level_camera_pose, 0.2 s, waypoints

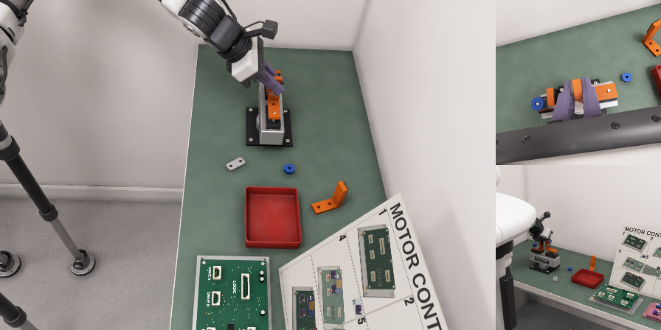R 98 624 682, 69 73 1, 1 1 -100, 12. Base. Camera 781, 5 80 60, 100 -6 0
R525656421569573501501501400012 B500500500

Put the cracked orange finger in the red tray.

R524650419569573501501501400008
